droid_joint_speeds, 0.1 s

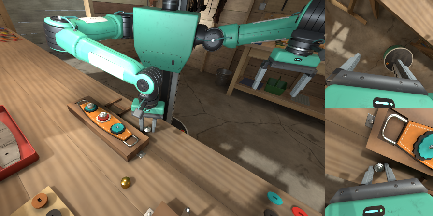R joints 92 8 -101 90 -87 79 -109, 544 75 14, 0 0 -100, 19 -98 0, 35. L joints 6 106 8 118 110 -94 29, 414 474 216, 0 0 -100, 0 -100 0, 110. Torso joints 569. Base. Camera 938 207 430, -78 -16 -60, -27 96 8

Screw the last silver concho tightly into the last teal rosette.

[0.00, 0.00, 0.00, 0.00, 0.00, 0.00, 0.00, 1.00, 0.00, 0.00, 0.00, 0.00, 0.00, 0.00, 0.00, 0.00, 0.000, 0.000, 0.000, 0.00]
